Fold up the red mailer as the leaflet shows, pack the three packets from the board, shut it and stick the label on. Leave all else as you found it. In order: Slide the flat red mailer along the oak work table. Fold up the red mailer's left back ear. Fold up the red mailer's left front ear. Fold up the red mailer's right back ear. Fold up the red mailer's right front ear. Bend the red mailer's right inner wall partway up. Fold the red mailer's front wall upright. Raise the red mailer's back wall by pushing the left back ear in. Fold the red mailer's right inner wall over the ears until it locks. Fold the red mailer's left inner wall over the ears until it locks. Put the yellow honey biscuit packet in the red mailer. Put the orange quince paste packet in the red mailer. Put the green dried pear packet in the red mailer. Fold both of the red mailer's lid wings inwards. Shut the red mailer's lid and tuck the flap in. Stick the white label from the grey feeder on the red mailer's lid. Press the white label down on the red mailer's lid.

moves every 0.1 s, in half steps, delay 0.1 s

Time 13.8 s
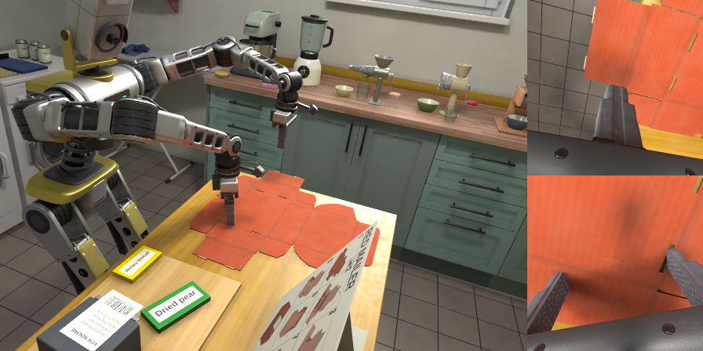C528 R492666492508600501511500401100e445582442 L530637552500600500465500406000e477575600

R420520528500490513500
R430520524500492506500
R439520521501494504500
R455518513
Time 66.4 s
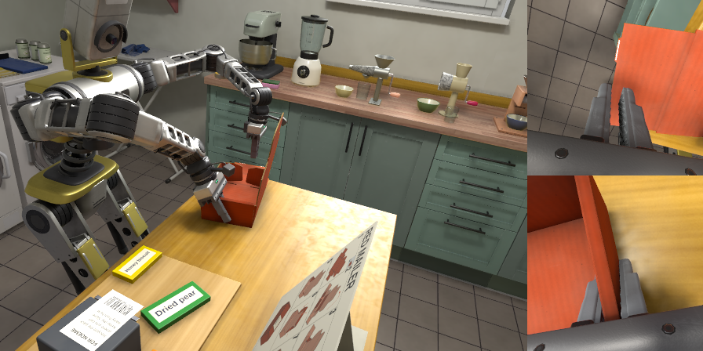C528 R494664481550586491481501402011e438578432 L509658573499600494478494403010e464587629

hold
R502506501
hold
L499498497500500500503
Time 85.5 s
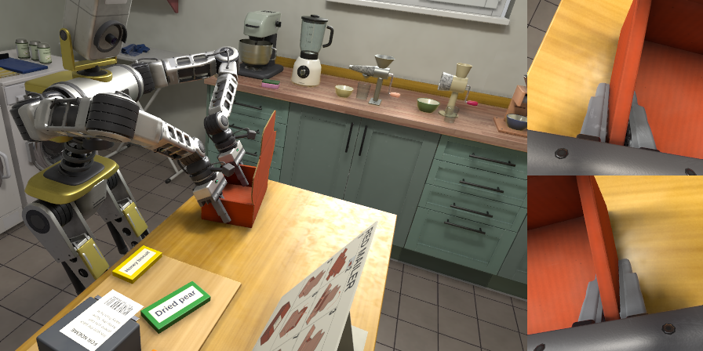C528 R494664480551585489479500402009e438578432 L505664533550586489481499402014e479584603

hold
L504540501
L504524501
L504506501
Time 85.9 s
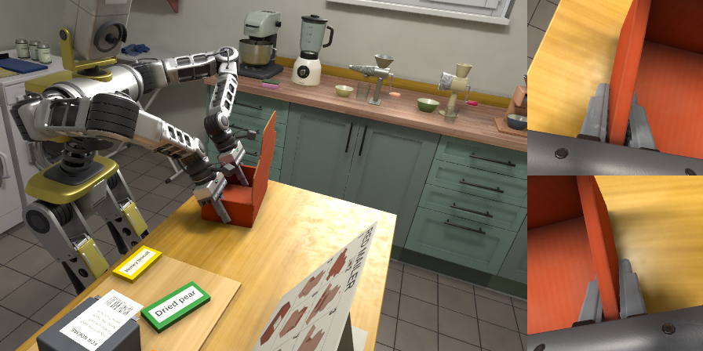C528 R494664480551586489479500402009e438578432 L505664533550586489481499402014e479584603

L504502501
hold
L504506499500498494500
hold
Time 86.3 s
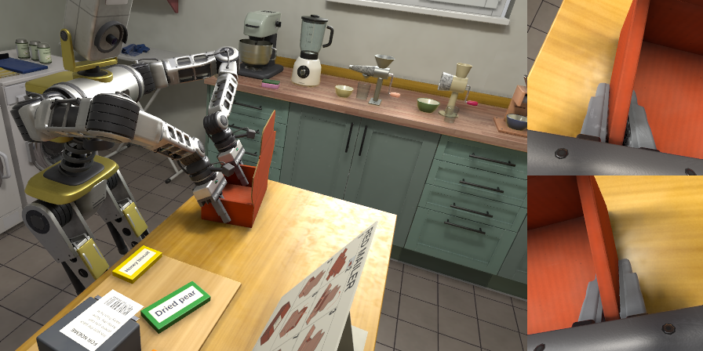C528 R494664480551585489480500402009e438578432 L504663533551585490481500402014e479584603

R502526501499500491515 L502508501501498498510
L502508501501498498500
hold
hold
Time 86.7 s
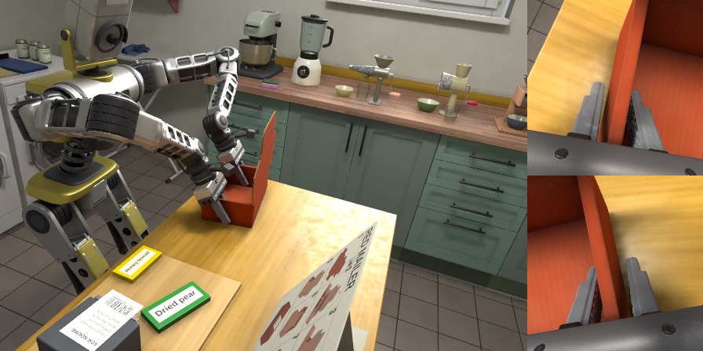C528 R494664480552585490480501402024e438578432 L505663533552585490481499402024e479584603

R498524499 L500506500501498498504
R496512501497502497500 L493494502502500501500
R489492500496502499503 L484476503501500503500
R473454505 L472442507
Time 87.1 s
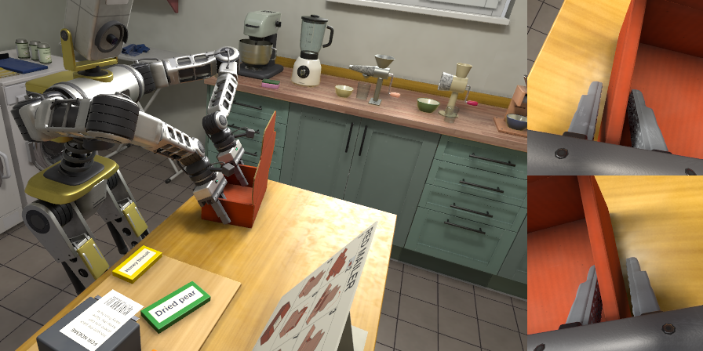C528 R494664480551585490480501402024e437578432 L504663533551585490481500402028e479583603

R458416504498502495519 L459416513499496502500
R457402483 L465412528494482511500
R468414452501502498516e429448455 L483424541491464520500e465464545
R482440432506516500500 L505446546488450528500e470478542
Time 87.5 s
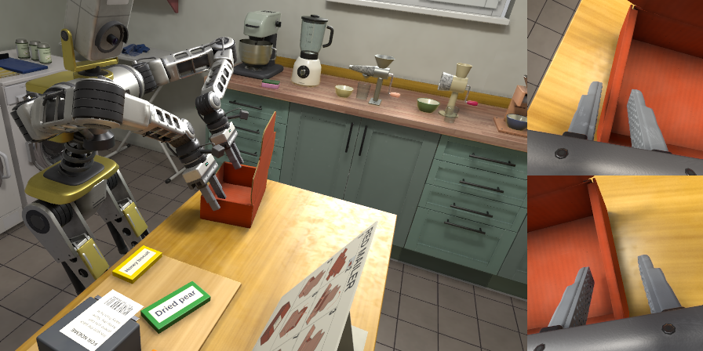C528 R486649479552585488479500402046e430569428 L497647536549587491487497401028e474575609

R489466426510536502506 L517460548484444533496
R489484436514552503500 L522468551483442534500
R487492453518562502500 L524470551484442533500
R483496464521566501500 L522470551484442533500
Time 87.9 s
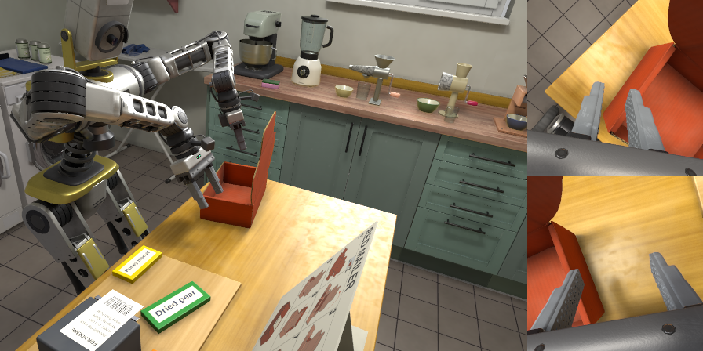C528 R483640465548586483457506410068e419565419 L499637547530595497527488405024e468574618

R479500471520566503500e494498498 L523468549484442533500
R479502475520566503500e496496499 L523468549485444531500
R480502478520566503500e497500497 L522468546485446531500
R478504479520566503500e496504494 L518472538487452525500
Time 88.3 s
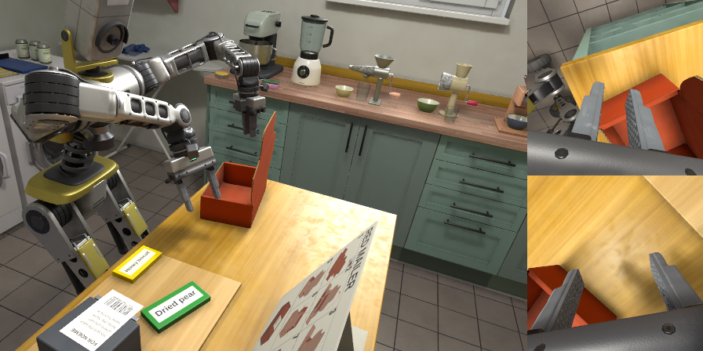C528 R479639458536590475420517443068e417565418 L504630557509599493567489427024e464576624

R477504481520566503500e494504494 L514480526491464520500
R478502484521566501500 L508490513496480511500
R478502484519564500500 L502498505
R478502484518564502500
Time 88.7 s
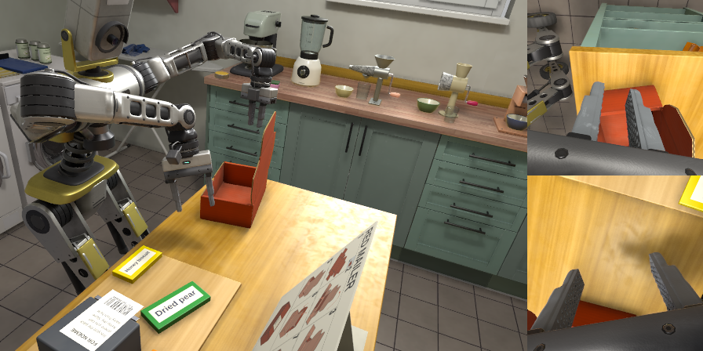C528 R474640454522594475403521491068e415566417 L507625563496599486586496448024e463576626

R478502484520566503500
R480502484519566500500e481504487
R480504484519566500500e479504486
R480504484517566500500e478506486
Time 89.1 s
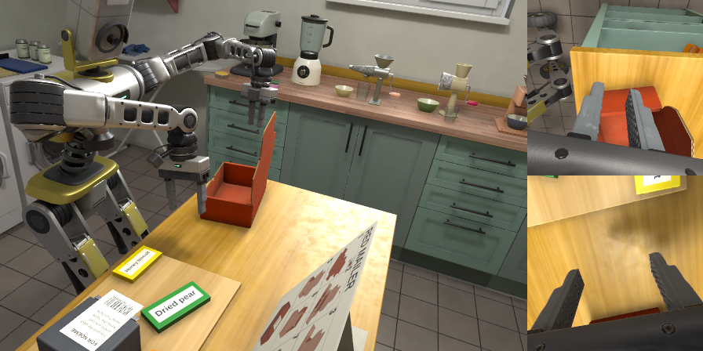C528 R469640450510598481410517540068e412568414 L507625564496599486586496449024e463576626

R480504484515568499500e478508486
R482504485513568498500e476508485
R480504484513568500500e476508485
R480506484511568500500e475520480
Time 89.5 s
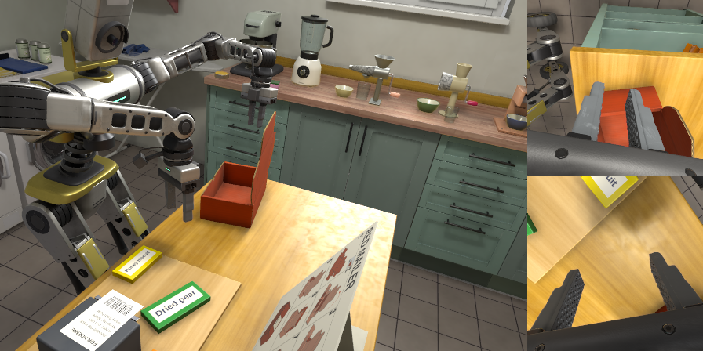C528 R465641447504599490441510580068e407569410 L507625564496599486586496448024e463577626

R483506483510568497500e474528478
R483508483509568499500
R483510483507568498500
R483510483504568499500
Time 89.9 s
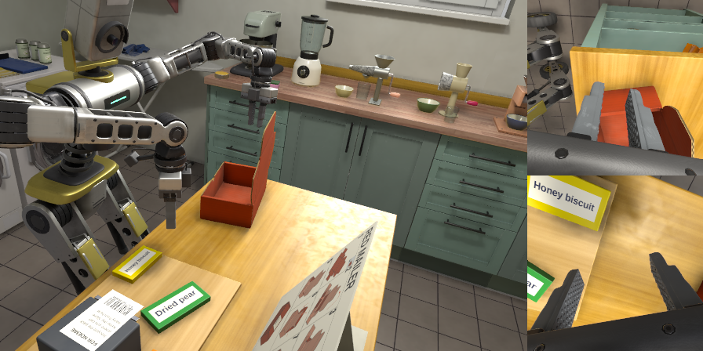C528 R461642444501600497488503599068e401574406 L507625564496599486586496448024e463576626

R483510483504568499500e474524484
R483510481503568499500
R481512481501568498500
R483512481500570500500
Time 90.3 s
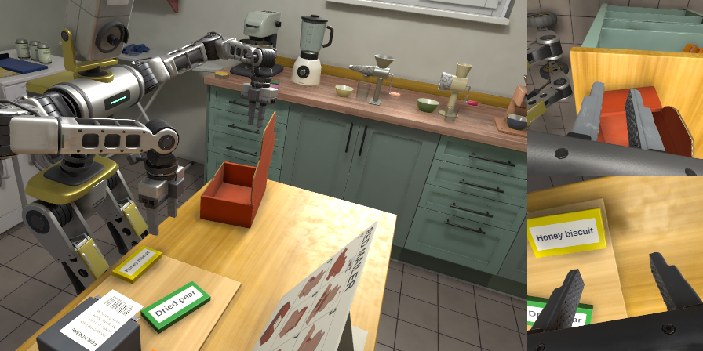C528 R457644440501600500538500592068e396578403 L507625564496599486586496448024e463577626

R483512483502570501500
R483510481502568501500e476524489
R481510481500568500500
R481512481500570500500
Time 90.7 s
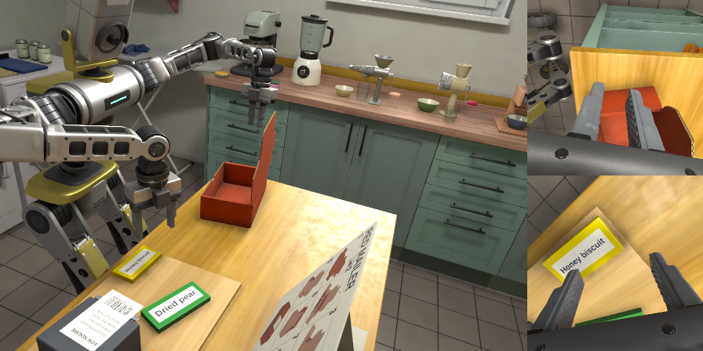C528 R454646436501600500579499562068e391582401 L507625564496599486586496448024e463576626

R483512481500570500500
R483512483500570500500
R483512483500568500500
R483512481503568499500
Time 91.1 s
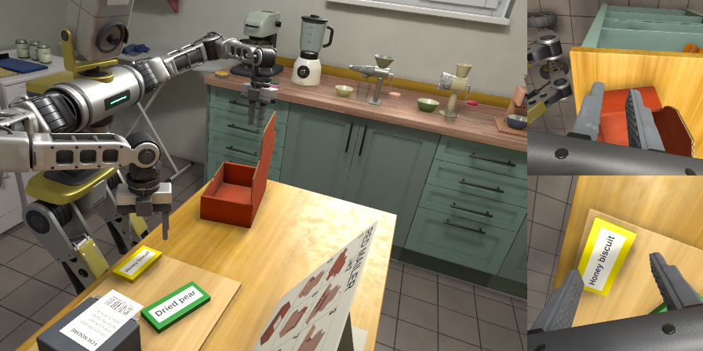C528 R450649432501600499599499514068e386585400 L507625564496599486586496448024e463576626

R483510481503566499500
R486508484500554500500
R491506490500538500500
R495504496500522500500
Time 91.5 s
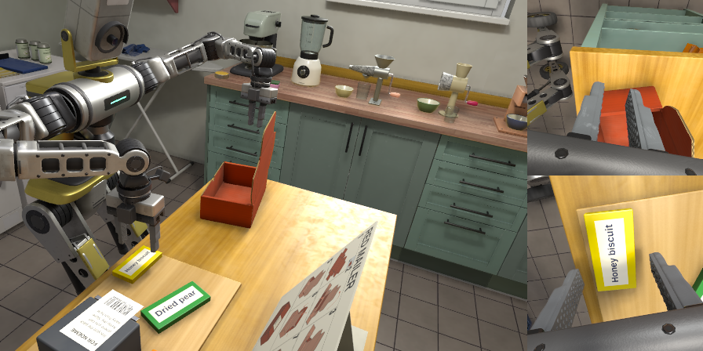C528 R447651428502600500595498468068e380589399 L507625564496599486586496448024e463576626

hold
hold
hold
hold
hold
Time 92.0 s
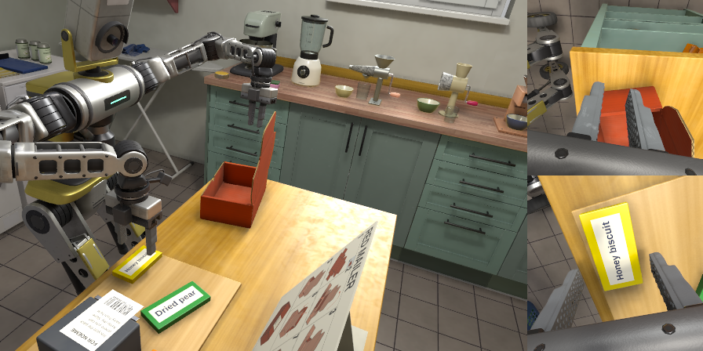C528 R446652428502600499591498459068e379589399 L507625564496599486586496448024e463576626

R498498499 L497498501
hold
L499500502
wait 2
R500510500
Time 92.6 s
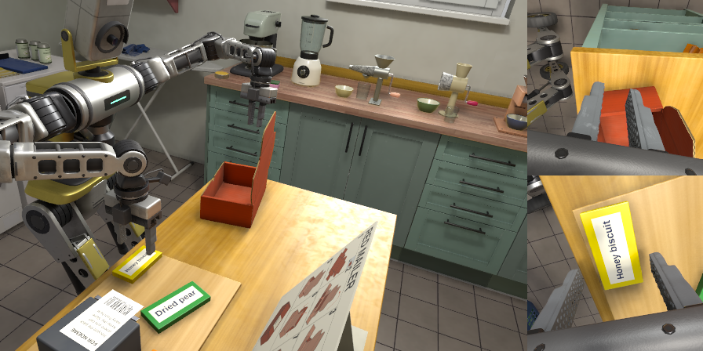C528 R446651427502600499591498459068e379589399 L507625564496599486586496448024e463577627

R500520500
R500536500
R500546500
R502544501
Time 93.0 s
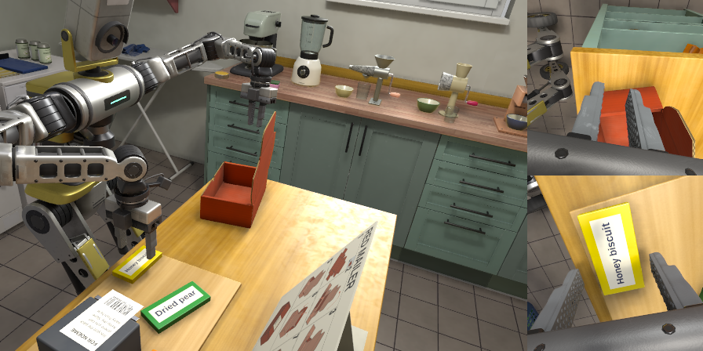C528 R446656427501600499591498459068e380590399 L507625564496599486586496448024e463577627

R500536500e507518498
R500528500
R498522499500500500500
hold
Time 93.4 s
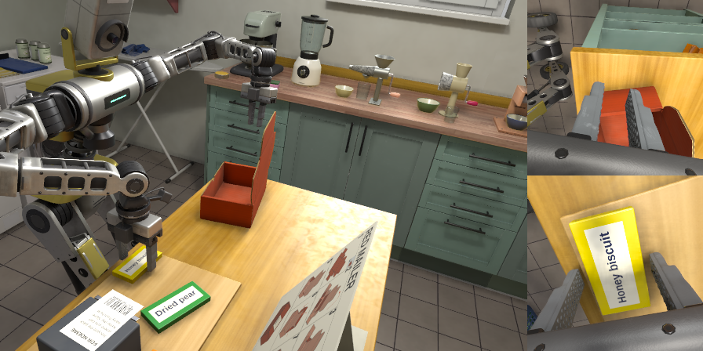C528 R446664427501600499591499459068e381593398 L507625564497599486586496448024e463576627

R500502500
R500502500500500500497
hold
R502502501500500500497
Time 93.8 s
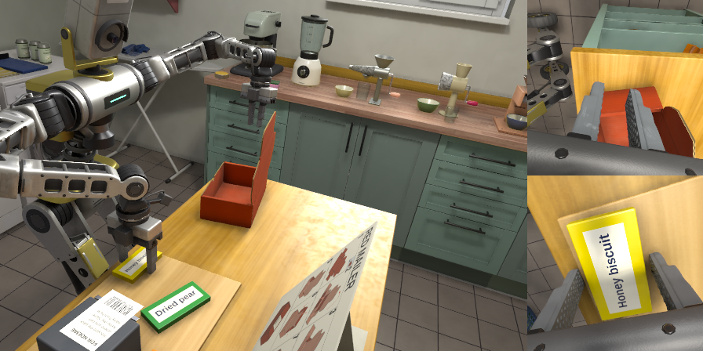C528 R446665428501600499591499460065e381593398 L507625564496599486586496448024e463576627

hold
R502500501500500500497
hold
R501500498501500498497
